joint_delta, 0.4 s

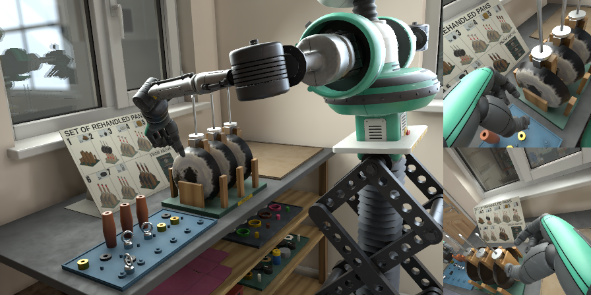R joints 76 105 -70 137 132 -25 31, 389 -182 383, 1 88 -47, 100 -2 0, 21, tips 14 22 125, 15 72 126, 6 43 74, -10 40 66, -22 39 59. L joints 78 88 -83 102 125 -54 -25, 435 327 217, -21 -35 -92, -85 53 -1, 21, tips 15 -22 125, 15 -72 126, 6 -44 74, -10 -40 66, -22 -39 60. Torso joints 288. Base. Camera -275 1145 490, 55 -80 -25, -83 -56 -6

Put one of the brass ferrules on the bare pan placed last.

R500500500500499500501500t500500500i500500500m500500500r500500500l500501500 L422548447544456707594501t500500500i500500500m500500500r500500500l500500500 B500500500
